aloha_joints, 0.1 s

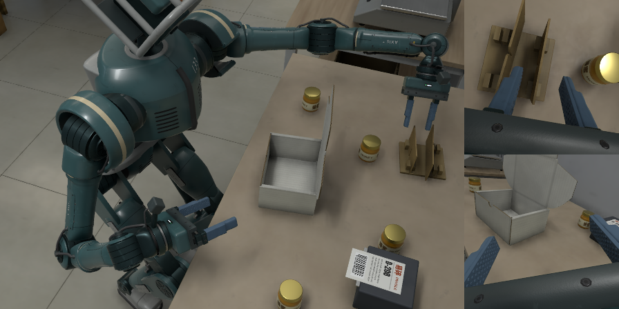R joints -2 22 25 133 -78 78 -65, 361 -182 150, 41 91 -7, 84 -34 42, 110. L joints 83 46 -61 42 -79 93 -71, 608 394 103, 20 -51 -84, -93 -38 1, 45. Torso joints 246. Base. Camera 743 -697 1001, -39 57 -72, 82 57 1
[1.450, 0.805, -1.069, 0.726, -1.379, 1.617, -1.247, 0.41, -0.034, 0.392, 0.432, 2.327, -1.355, 1.359, -1.135, 1.00, 0.246, 0.000, 0.000, 0.000]

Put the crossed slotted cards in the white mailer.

[1.436, 0.795, -1.071, 0.717, -1.380, 1.599, -1.254, 0.22, -0.034, 0.392, 0.432, 2.327, -1.355, 1.359, -1.135, 1.00, 0.246, 0.000, 0.000, 0.000]
